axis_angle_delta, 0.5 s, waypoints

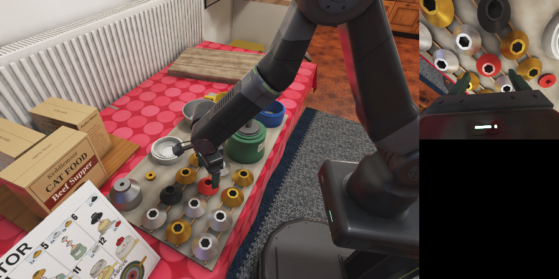R 536 -29 87, 0 0 -100, 58 -81 0, 88. Base. Camera 458 432 687, 11 -71 -69, -99 -15 0

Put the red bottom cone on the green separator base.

position: -0.1 0.1 -5.6
base: 0.0 0.0 0.0
